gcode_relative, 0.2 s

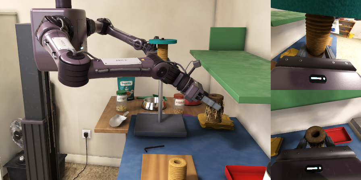R 699 -289 243, 84 -8 -53, -9 -100 0, 55. L 516 206 318, 34 -92 -20, -94 -35 0, 57. Base. Camera 468 -1263 556, -7 96 -26, 100 7 0

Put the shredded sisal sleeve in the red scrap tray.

T1 G91 G1 X19.5 Y-34.7 Z-28.0 A-0.1 B0.1 C-3.0 S45.7
T2 G91 G1 X0.0 Y0.0 Z0.0 A0.0 B0.0 C0.0 S47.0
